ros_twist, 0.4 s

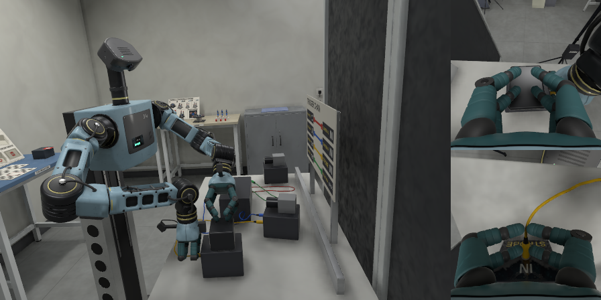R 400 -287 887, -2 -1 -100, -23 97 0, 2, tips 19 -9 109, 19 9 109, -19 12 108, -19 -12 108. L 500 -256 1026, 15 -78 -61, -98 -19 0, 14, tips 19 15 131, 19 -15 131, -19 -16 132, -19 17 132. Base. Camera 746 -1011 1434, -27 93 -26, 96 26 -8

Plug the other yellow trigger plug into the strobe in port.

right_twist: {linear: {x: 0.005, y: -0.029, z: 0.079}, angular: {x: -0.01, y: -0.15, z: -0.07}}
right_gripper: {position: 0.016}
right_thumb: {thumb_x: 0.000, thumb_y: -0.006, thumb_z: 0.001}
right_index: {index_x: 0.000, index_y: 0.008, index_z: 0.001}
right_middle: {middle_x: 0.000, middle_y: 0.004, middle_z: 0.001}
right_ring: {ring_x: 0.000, ring_y: -0.003, ring_z: 0.001}
left_twist: {linear: {x: -0.012, y: 0.074, z: 0.049}, angular: {x: 0.03, y: 0.00, z: 0.01}}
left_gripper: {position: 0.014}
left_thumb: {thumb_x: 0.000, thumb_y: 0.000, thumb_z: 0.000}
left_index: {index_x: 0.000, index_y: 0.000, index_z: 0.000}
left_middle: {middle_x: 0.000, middle_y: 0.004, middle_z: -0.002}
left_ring: {ring_x: 0.000, ring_y: -0.004, ring_z: -0.001}
cmd_vel: {linear: {x: 0.000, y: 0.000}, angular: {z: -0.002}}
